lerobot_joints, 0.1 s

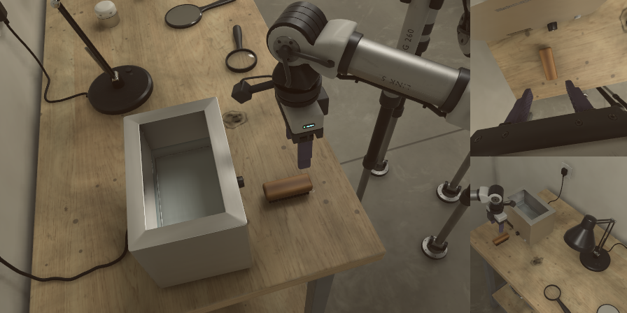R joints -26 107 75 110 72 100 141, 618 -226 1044, 5 5 -100, -75 -66 -7, 62. Torso joints 613. Camera 1006 -57 1598, -47 -37 -80, -50 86 -11
{"j1.pos": -25.6, "j2.pos": 107.0, "j3.pos": 75.1, "j4.pos": 110.3, "j5.pos": 71.8, "j6.pos": 100.2, "j7.pos": 140.8, "grip.pos": 56, "t1.pos": 613.3}

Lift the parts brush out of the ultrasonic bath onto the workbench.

{"j1.pos": -26.5, "j2.pos": 106.0, "j3.pos": 72.8, "j4.pos": 108.8, "j5.pos": 68.6, "j6.pos": 100.8, "j7.pos": 141.9, "grip.pos": 56, "t1.pos": 613.3}
